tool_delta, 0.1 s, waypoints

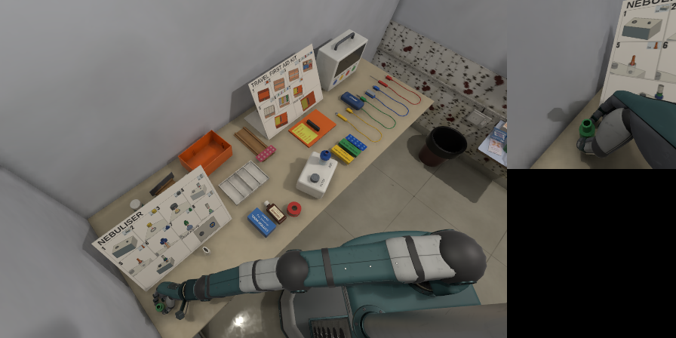R -327 1086 53, -41 75 -51, -78 0 62, 15, tips 15 25 125, 15 66 126, 6 43 74. Base. Camera 1904, 1 87 50, 100 -1 0

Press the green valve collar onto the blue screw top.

R500500499500500500498t500502500i500499500m500500500 B500500501
